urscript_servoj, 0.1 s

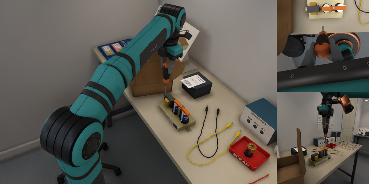R joints -55 -9 94 0 95 -159, 346 405 1102, 0 0 -100, 56 -83 0, 31. Base. Camera 160 -434 1703, 6 76 -65, 100 -8 0
servoj([-0.9559, -0.1580, 1.6414, 0.0026, 1.6550, -2.7762])
rq_move(183)
set_base([0.000, 0.000, 0.0000])

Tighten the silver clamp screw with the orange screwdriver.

servoj([-0.8421, -0.1122, 1.6046, 0.0006, 1.6474, -2.8952])
rq_move(205)
set_base([0.000, 0.000, 0.0002])
